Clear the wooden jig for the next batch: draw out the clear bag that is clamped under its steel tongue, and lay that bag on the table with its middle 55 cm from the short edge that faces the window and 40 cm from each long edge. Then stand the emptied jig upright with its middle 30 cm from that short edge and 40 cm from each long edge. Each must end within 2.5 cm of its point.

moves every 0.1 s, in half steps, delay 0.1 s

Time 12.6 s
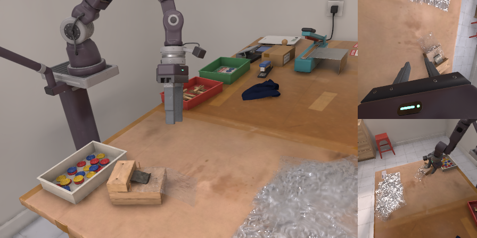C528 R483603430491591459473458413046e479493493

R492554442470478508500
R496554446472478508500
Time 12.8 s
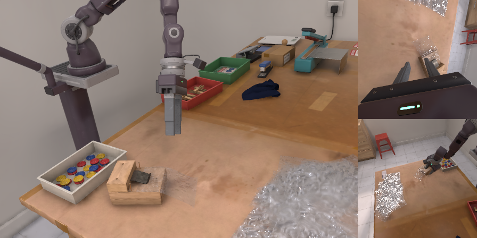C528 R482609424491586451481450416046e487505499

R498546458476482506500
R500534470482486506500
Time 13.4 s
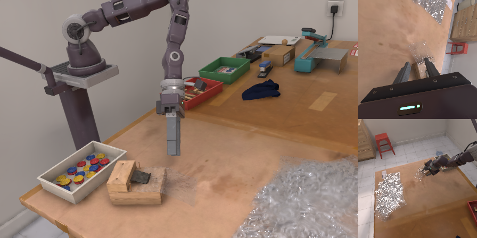C528 R482616417493579439491439422046e494525507

hold
R498512490
R498526480
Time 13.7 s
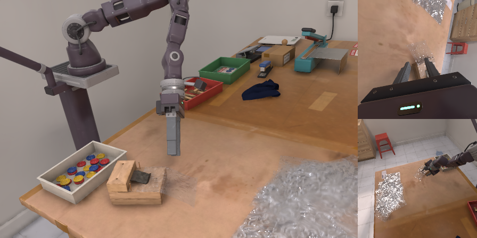C528 R482616417493579439491439422046e494526507

R496536470
R498536470
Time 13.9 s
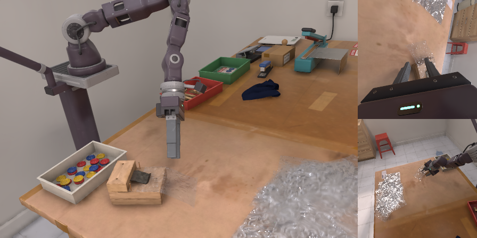C528 R481620415492579439491439422046e495530504

R498532474
R498526480500500498460
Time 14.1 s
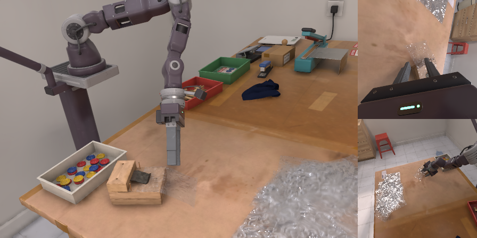C528 R481623412493579439491439422046e496534502

R498516486500500498460
R500508492500500500460
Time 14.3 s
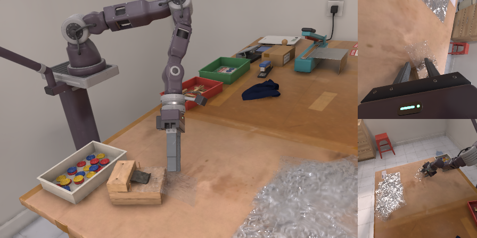C528 R481626410493579439491439422046e496536500

hold
R500502500500500500490
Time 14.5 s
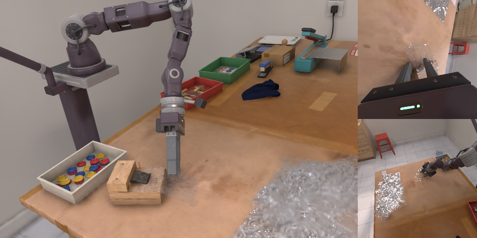C528 R481626409493579439491439422017e496536500

R500500500500500500495
hold
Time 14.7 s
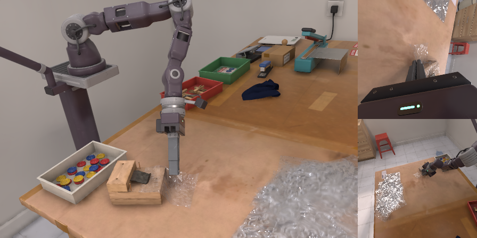C528 R481626409493579439491439422016e496536500

R500500500
hold
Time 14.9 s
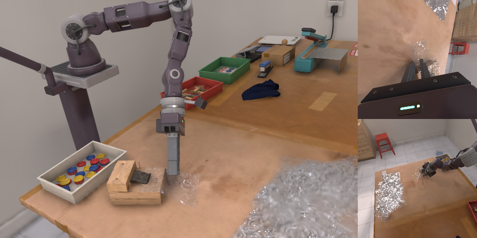C528 R481626409493579439491439422017e496536500

hold
hold
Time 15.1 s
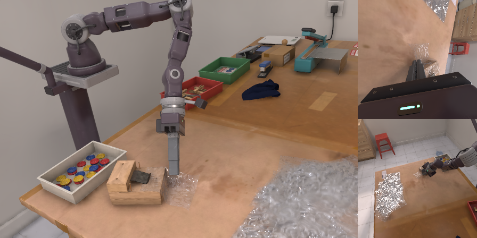C528 R481626409493579439491439422002e496536500

R518494498
R538488496
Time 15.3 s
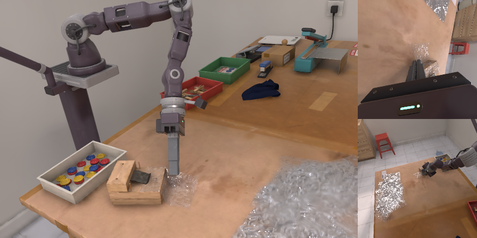C528 R481626409493579439491439422002e496536500

R552484496
R556480496
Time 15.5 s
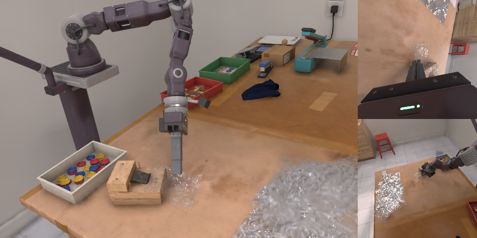C528 R485625409492579439491439422002e496532498

R554468506
R548454518
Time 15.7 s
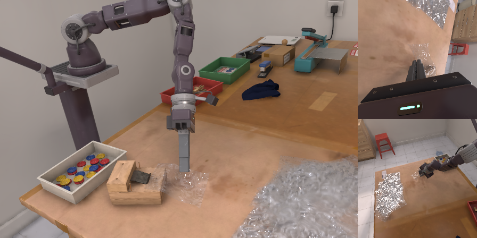C528 R491623409492579439491439422002e495528497

R536438536
R528430546
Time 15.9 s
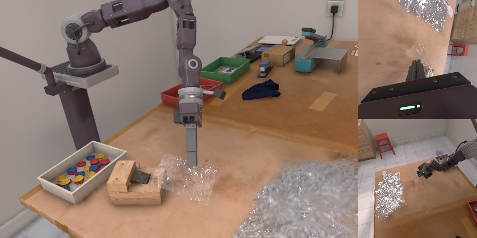C528 R495618411493579439491439422002e493522499

R518436542
R512456530
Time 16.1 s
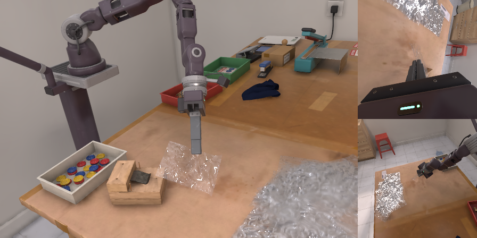C528 R498611416493579439491439422002e491515503

R506476516
hold
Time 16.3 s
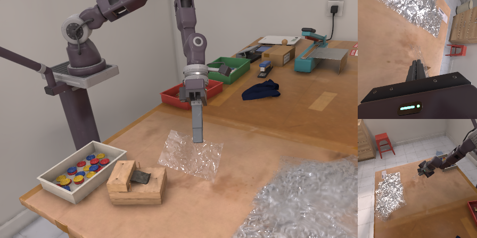C528 R499607418493579439491439422002e490512504

hold
hold
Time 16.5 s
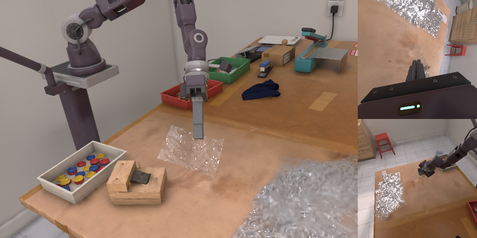C528 R499606419493579439491439422002e490511504

hold
hold
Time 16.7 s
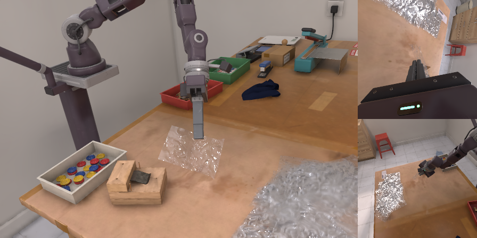C528 R499606418493579439491439422002e490511504

hold
R514500516500496500500
R530500536502492500500
R550502558504486500500
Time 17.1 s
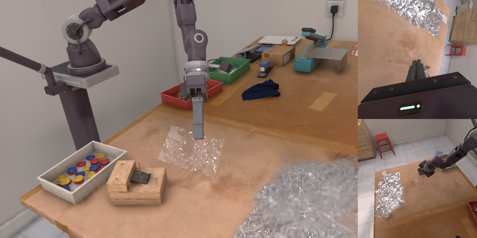C528 R501606420494579439492439421002e490511506

R565504574506482500500
R575504583508480500500
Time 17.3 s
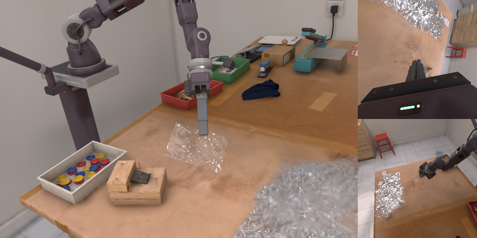C528 R506606426496580440496440420002e489510509

R579502587508480500500
R579502587508480500500
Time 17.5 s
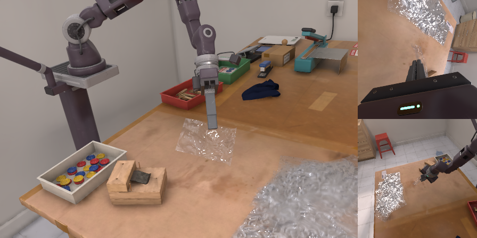C528 R511607432499581441500441419002e488509511

R579504589508478500500
R579504589508478500500
